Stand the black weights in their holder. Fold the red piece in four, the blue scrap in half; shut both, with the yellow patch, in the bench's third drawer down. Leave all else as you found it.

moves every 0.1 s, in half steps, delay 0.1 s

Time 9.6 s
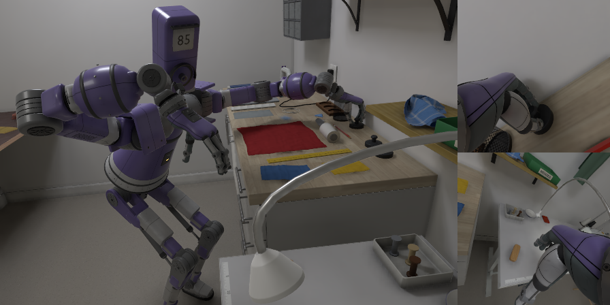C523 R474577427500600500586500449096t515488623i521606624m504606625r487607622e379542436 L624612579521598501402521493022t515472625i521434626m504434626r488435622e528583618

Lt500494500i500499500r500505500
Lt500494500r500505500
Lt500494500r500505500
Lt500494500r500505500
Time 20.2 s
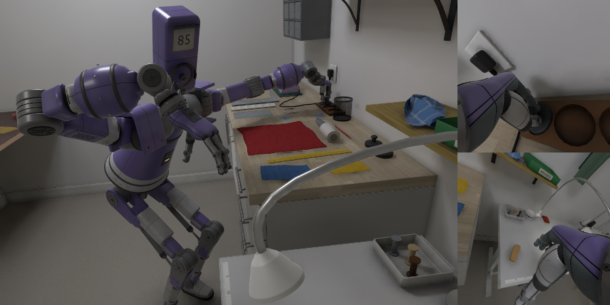C523 R474577427500600500586500449096t515488623i521606624m504606625r487607622e379542436 L616611665512599510424516437007t514466624i521444626m504444625r487450622e519580631

L500506500t501491497i500508497
Lt500497499i500503499m500501499
Lt500501500i499500500m500499500r500499500
L501504501t500502500i499499500m500499500r500498500
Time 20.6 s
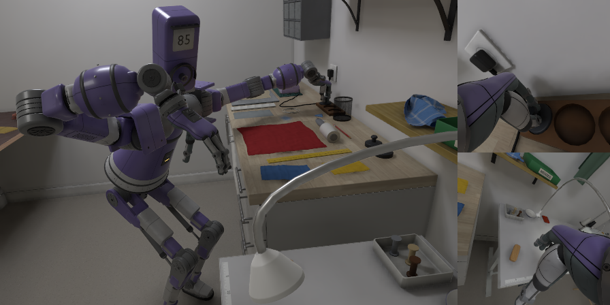C523 R474577427500600500586500449096t515488623i521606624m504606625r487607622e379542436 L616611665512599510424515437007t514466624i521443626m503444626r487450622e519580631

Lt500503501i500499500m500498500r500497500
Lt500503500i500499499r500497500
Lt500507500i500494499m500493499r500493500
Lt501514500i500487498m500488499r500482500
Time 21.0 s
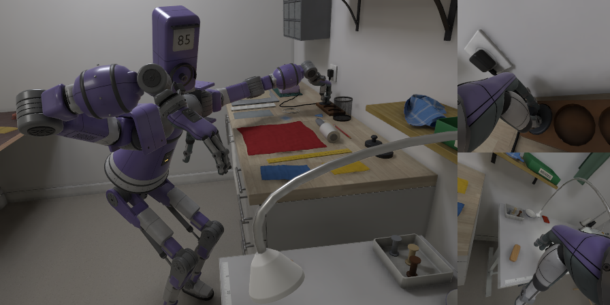C523 R474577427500600500586500449096t515488623i521606624m504606625r487607622e379542436 L616611665512599510424515437011t514467624i521440626m503441626r487448622e519580631

Lt501518500i500486499m500487500r500485500
Lt501518500i500492500m501492500
Lt501514500r500493500
Lt500503501
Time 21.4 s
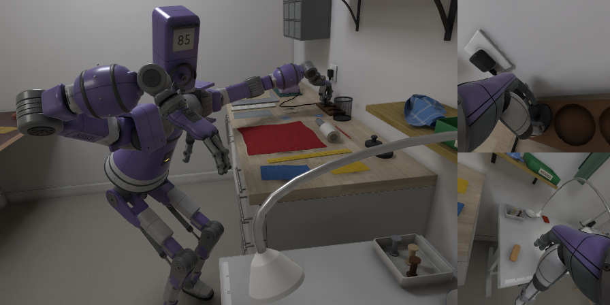C523 R475577427500600500586500449096t515488623i521606624m504606625r487607622e379542436 L616611665512599510424515437040t515482624i521427625m503428625r487432622e519580631

L500498500t500493501i500501500
L500482500
L499466499t500493500
L492450483500504500500
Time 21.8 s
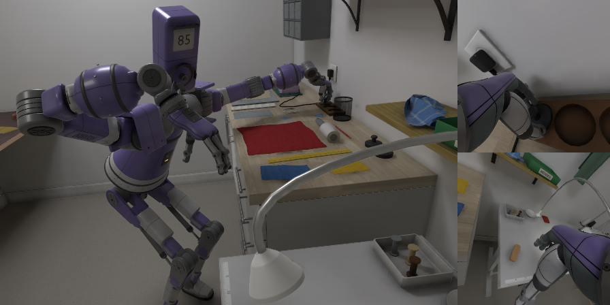C523 R475577427500600500586500449096t515488623i521606624m504606625r487607622e379542436 L616610665512599510424516437039t515482625i521428625m504428625r487427622e519580630

L484444463500508500500
L469460438500512500500
L457486414499518501500
L453500404499520501500
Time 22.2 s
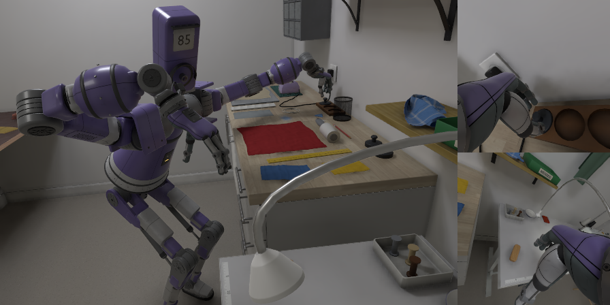C523 R475577427500600500586500449096t515488623i521606624m504606625r487607622e379542436 L612600657513599510421516441036t515479624i521428625m504428625r487427622e514578635

L452502400499520501500
L455502402498520504500
L456502401498520504500
L462502398499520501500
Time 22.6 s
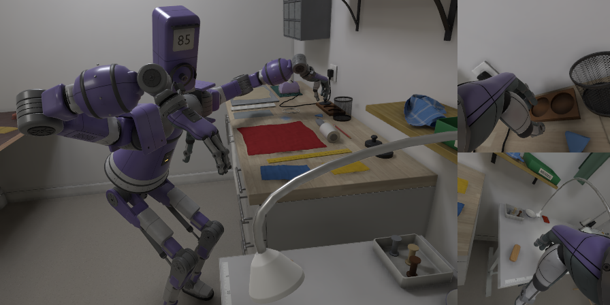C523 R475577427500600500586500449096t515488623i521606624m504606625r487607622e379542436 L602600636513599508413516453036t515479624i521428625m504428625r487427622e505579643

L469502397499520501500
L480502398497520503500
L492502392497522503500
L506502393499520501500e543502467
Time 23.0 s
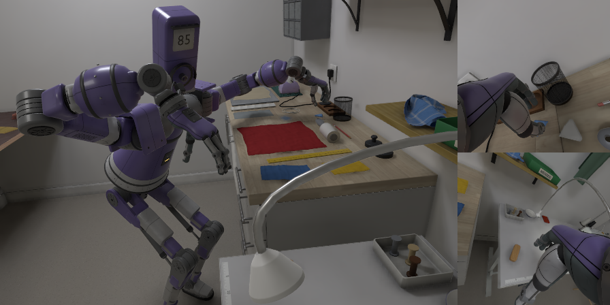C523 R474577427500600500586500449096t515488623i521606624m504606625r487607622e379542436 L595600614514599506407515467036t515479624i521428625m504428625r487427622e505579643

Re500496500 L517500393499520501500e551498458
L526500396499520501500e554500452
L531500396499520501500e555498445
L534500399500520500500
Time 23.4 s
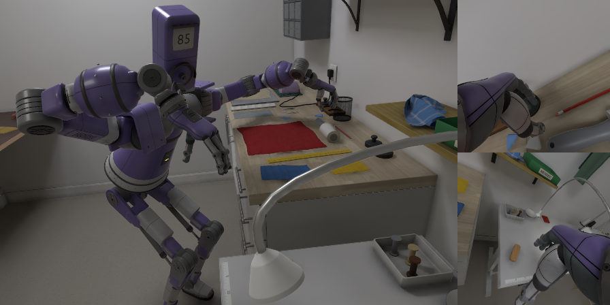C523 R475577427500600500586500449096t515488623i521606624m504606625r487607622e379542436 L598600591514599503403514481036t515479624i521428625m504428625r487427622e515579634

L537498399500520500500
L538500398500520500500
L538502401500518500500
L538502401500518500500
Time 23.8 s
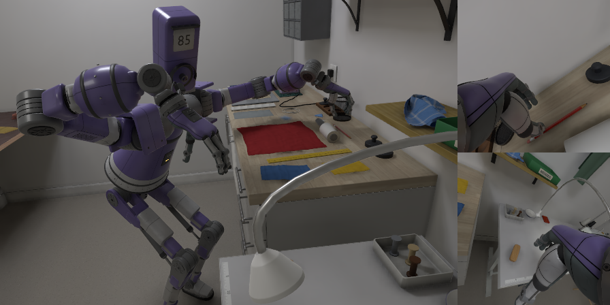C523 R475577427500600500586500449096t515488623i521606624m504606625r487607622e379542436 L606600568513599501401513496036t515479624i521428625m504428625r487427622e526579620

L538500401500520500500
L538498401499520499500e531490416
L537500399499520499500e527486412
L535502406499518499500
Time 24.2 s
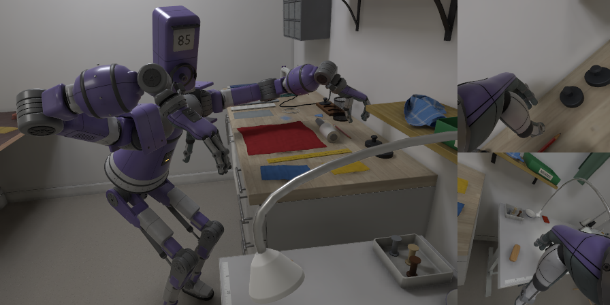C523 R475577427500600500586500449096t515488623i521606624m504606625r487607622e379542436 L614600546512599499401512511036t515479624i521428625m504428625r487427622e534578602

L534508413499516499500
L523518443500512500500
L509526475
L504518493499502499500
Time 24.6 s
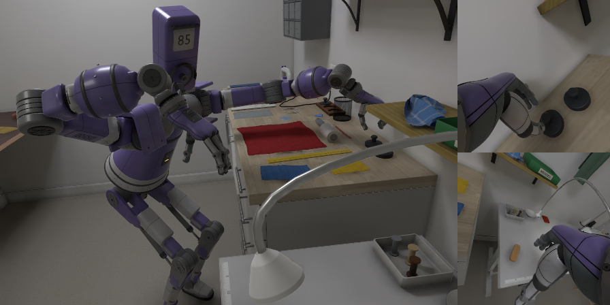C523 R475577427500600500586500449096t515488623i521606624m504606625r487607622e379542436 L621602528511599498403511522036t515479624i521428625m504428625r487427622e537577584

hold
L500500500
hold
L501502501t500498500i500502500m500502500r500502500
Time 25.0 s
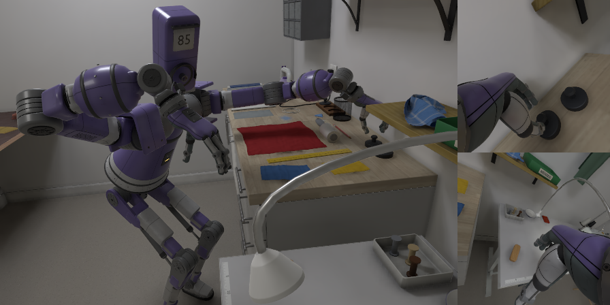C523 R475577427500600500586500449096t515488623i521606624m504606625r487607622e379542436 L621604527512599497403512523036t515479624i521428625m504428625r487427622e538578583

L500510503t500496499i500501500m500501500
L499520501t499498500i500501500
L499528499t500497500i500501500
L499532499t500493499i500504500m500502500
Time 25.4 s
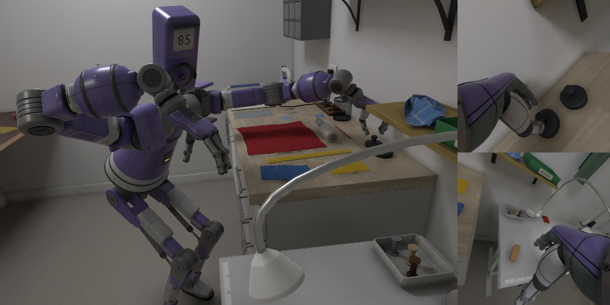C523 R475577427500600500586500449096t515488623i521606624m504606625r487607622e379542436 L621607528512599497403512523032t515476624i521429625m504429625r487429622e538579584

L500530500t500499500i500501500m499500500
L500524500t500502500
L500514500
hold
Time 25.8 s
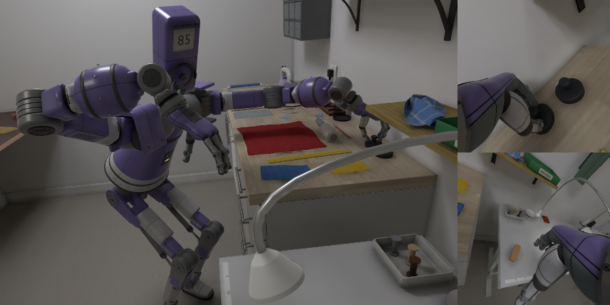C523 R475577427500600500586500449096t515488623i521606624m504606625r487607622e379542436 L621613527512599497403512523029t515474624i521431625m504430625r487429622e538582585

Lt500503501m501500500
Lt500504501
Lt500501501i500502500m500502500r500503500
Lt500498500i500504500m500504500r500506500
Lt500497500i500504500m500504500
Lt500497500i500504500m500504500r500506500
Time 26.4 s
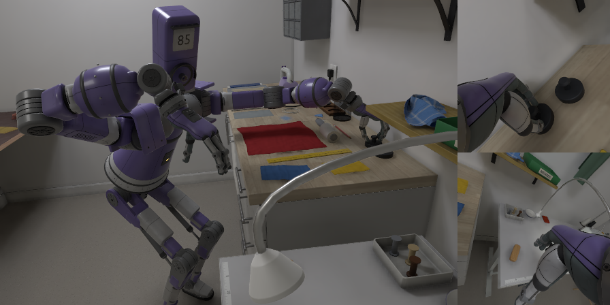C523 R474577427500600500586500449096t515488623i521606624m504606625r487607622e379542436 L621613528512599497403512523028t515474624i521432625m504431625r487431622e537582585

Lt500497500i500504500m500504500r500506500
Lt500497500i500504500m500504500r500506500
Lt500497500i500504500m500504500r500506500
Lt500496500i500499500m500504500r500506500
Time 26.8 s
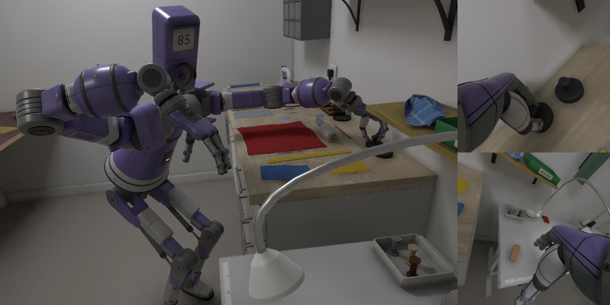C523 R474577427500600500586500449096t515488623i521606624m504606625r487607622e379542436 L621613527512599497403512523020t515471624i521436625m504436625r487439622e537582585

Lm500504500r500506500
Lt500496500m500502500r500506500
Lt499496500m500499500r500505500
Lt499495500
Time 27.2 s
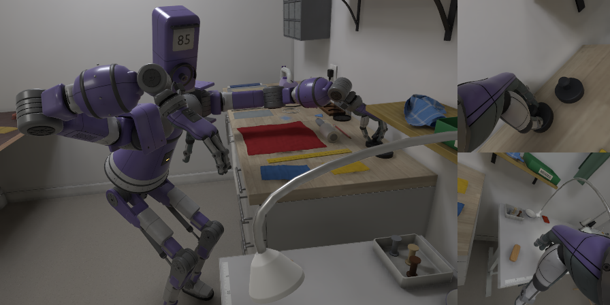C523 R474577427500600500586500449096t515488623i521606624m504606625r487607622e379542436 L621613528512599497403512523017t516469624i521435625m504439626r487446622e537582585

Lt499495500
Lt500495500
Lt500495500
Lt500495500
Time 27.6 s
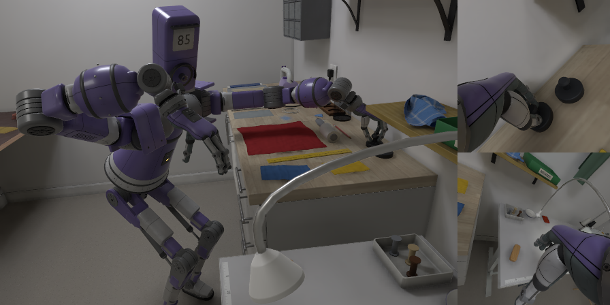C523 R474577427500600500586500449096t515488623i521606624m504606625r487607622e379542436 L621613527512599497403512523013t515464625i521434626m504437626r487449622e537582585

Lt500494500
Lt500497499i500502500m500502500r500493500
Lt500494497i500505499m500503499
Lt501489495i500508498m500505498
